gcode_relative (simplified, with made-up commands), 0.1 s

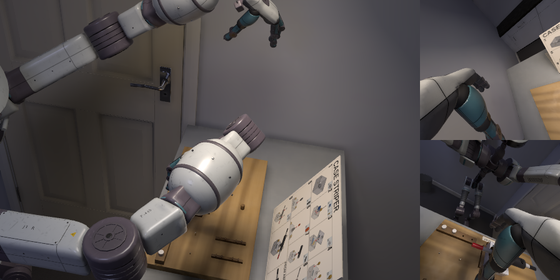R 738 -99 160, -1 0 -100, -87 49 1, 119, tips 22 -13 152, 33 130 154, 9 128 155. L 939 195 477, -16 34 -93, -99 -4 16, 119, tips 21 14 152, 30 -130 154, 6 -130 154. Base. Camera 548 -1090 1157, 17 76 -63, 98 -17 6

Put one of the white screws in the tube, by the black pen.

G4 P0
